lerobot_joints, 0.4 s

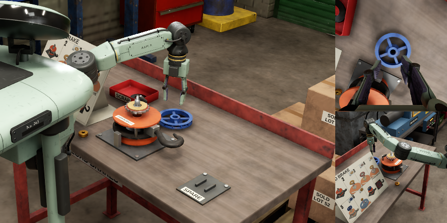R joints -29 107 86 63 -104 -102 127, 845 -39 110, -1 0 -100, 29 -96 0, 50. Torso joints 609. Base. Camera -751 -965 1009, 76 45 -46, 53 -84 5
{"j1.pos": -29.4, "j2.pos": 107.3, "j3.pos": 85.7, "j4.pos": 62.9, "j5.pos": -104.1, "j6.pos": -102.1, "j7.pos": 127.4, "grip.pos": 42, "t1.pos": 608.7, "forward.pos": 0.0, "left.pos": 0.0, "turn_left.pos": 0.0}

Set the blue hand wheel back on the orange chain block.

{"j1.pos": -29.2, "j2.pos": 103.8, "j3.pos": 88.1, "j4.pos": 63.9, "j5.pos": -101.9, "j6.pos": -97.7, "j7.pos": 123.2, "grip.pos": 42, "t1.pos": 608.4, "forward.pos": 0.0, "left.pos": 0.0, "turn_left.pos": 0.0}
